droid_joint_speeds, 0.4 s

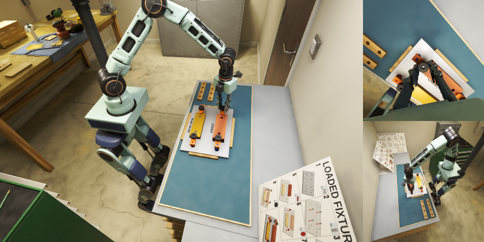R joints -42 40 -32 99 28 49 119, 517 168 91, 1 1 -100, 85 -52 0, 30. Torso joints 404. Base. Camera 549 -608 786, -23 66 -72, 96 25 -8

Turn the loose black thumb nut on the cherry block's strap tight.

[0.01, -0.01, 0.01, 0.01, 0.00, 0.00, -0.02, 0.71, 0.000, 0.000, 0.000, 0.000]
